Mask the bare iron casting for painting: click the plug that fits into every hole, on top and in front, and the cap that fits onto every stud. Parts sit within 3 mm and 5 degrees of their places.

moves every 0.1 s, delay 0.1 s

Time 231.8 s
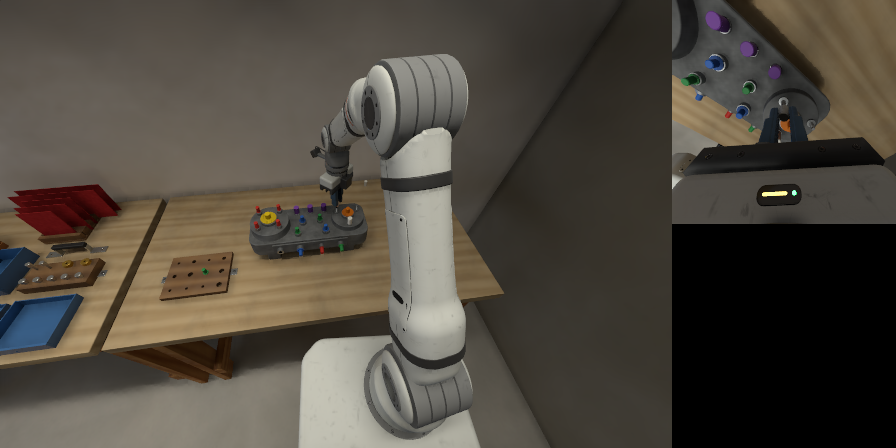C549 R498640395500600500559500581014e519530320 E497549

R499504500
R498508500
R499509500
R500507500
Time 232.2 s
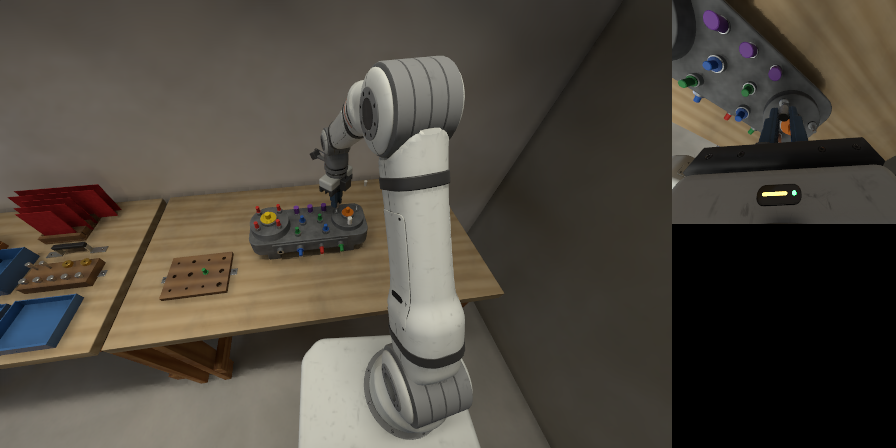C549 R497642395500600500559500581014e519531321 E497549

R500506500
R500506500
hold
R500501500
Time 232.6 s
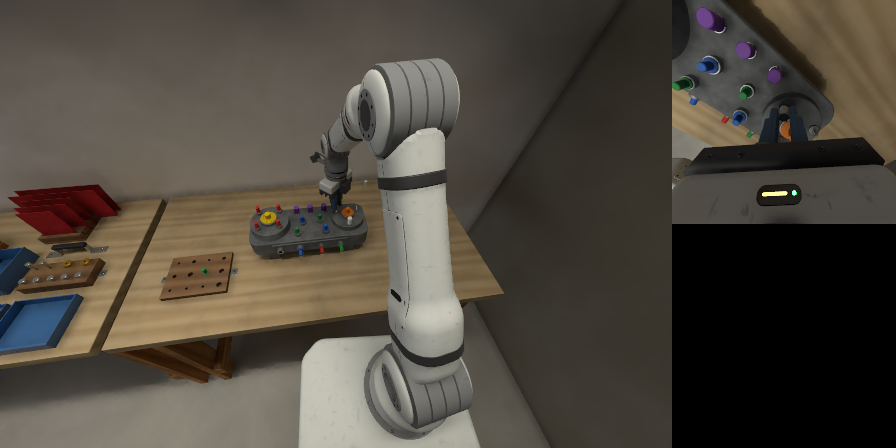C549 R497645395500600500559500581014e518532322 E497549

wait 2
R500501500500500500493
R500503500500500501493
R500505500500500501493
R500506500
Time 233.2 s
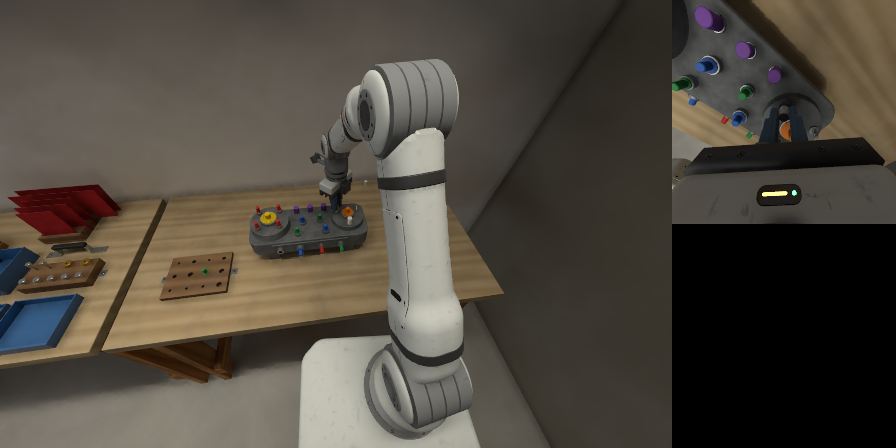C549 R497646395500600500559500581014e518532323 E497549

R500507500
R500509500
R500512500
R500514500
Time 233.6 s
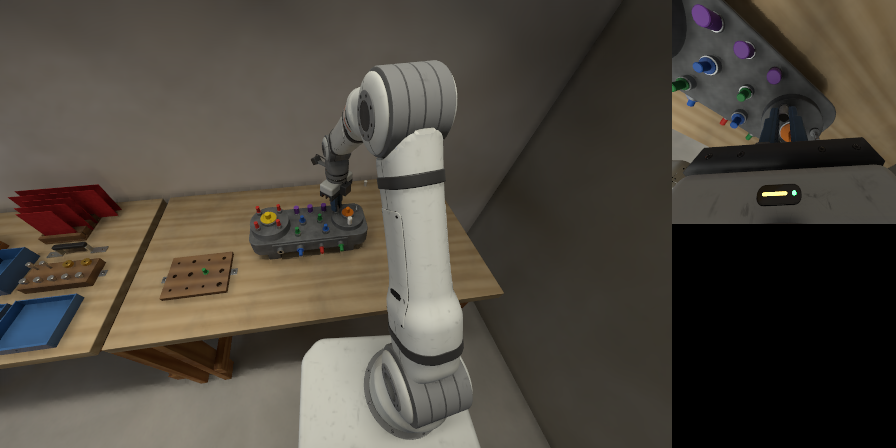C549 R497647395499600501559500581014e518532324 E497549

hold
R499512500
R500504500
R500498500
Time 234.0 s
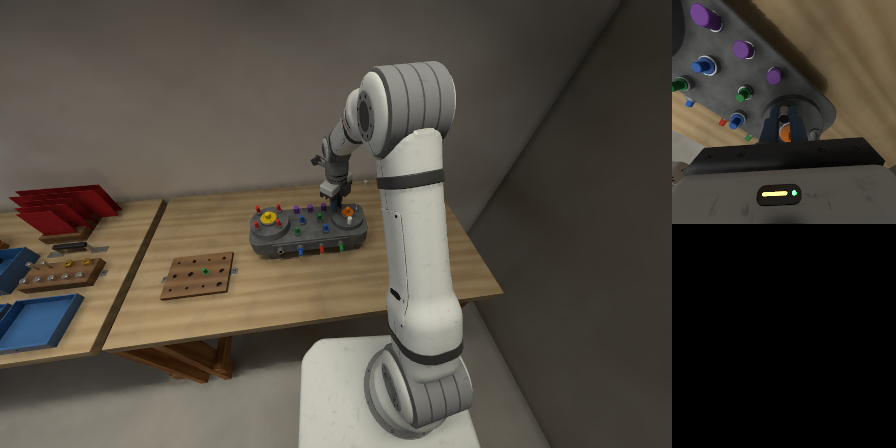C549 R497647396499600501559500581014e518533324 E497549

R500496500
hold
hold
R500496500500501500519
hold
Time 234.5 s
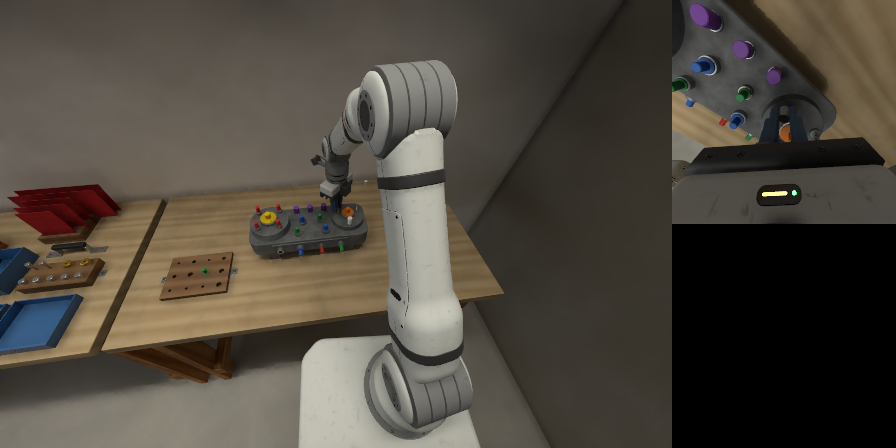C549 R497647395500600500559500581014e518532323 E497549

hold
R500498499
hold
hold
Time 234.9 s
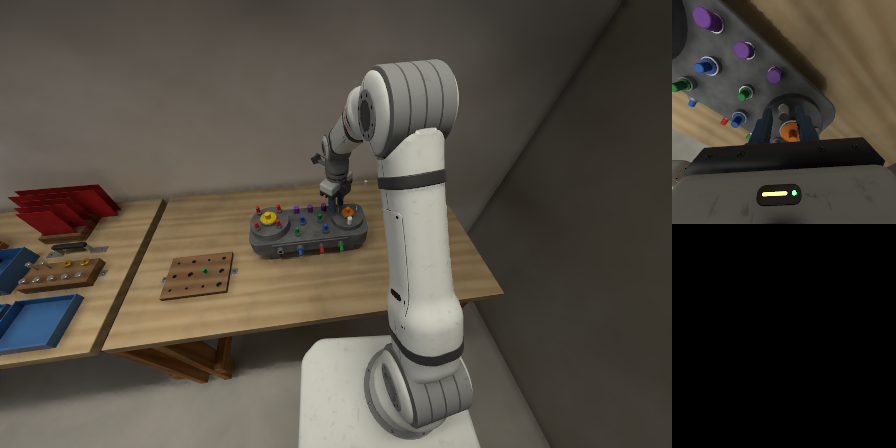C549 R497646395499600500560500580033e518532323 E497549

R500498500
R500493500
R501487501
R502480504500501500500
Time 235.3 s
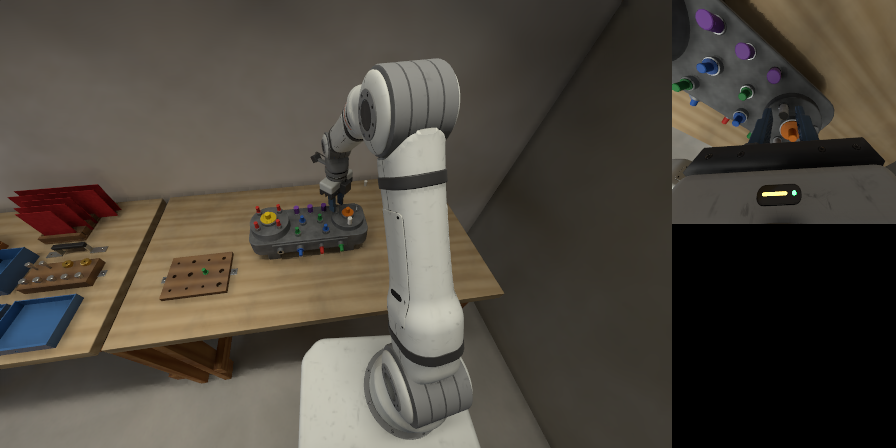C549 R497644395499600500560500580033e519532322 E497549

R506478512501504500500
R511481524502508501500
R516490535503510502500
R520499543503512502500
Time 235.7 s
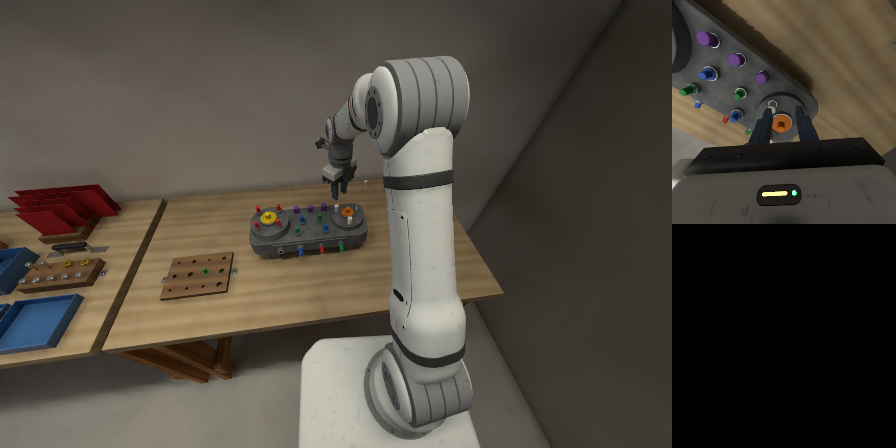C549 R501636403498600502566499575033e520531322 E497549

R523506546504513502500
R523510548504514502500
R522512547504514502500
R522515547504514502500
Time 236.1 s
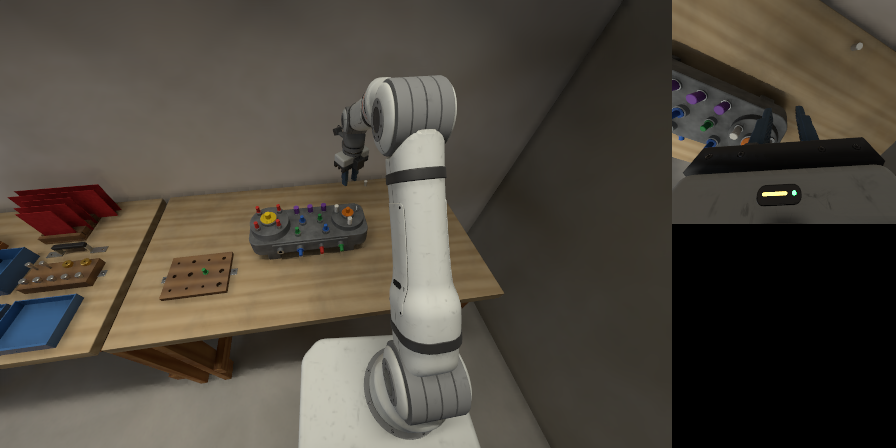C549 R510639422496600507579498561033e524539333 E497549

R522516546505514502500
R522518546505514502500
R521520545505513502500
R520523544504513502500
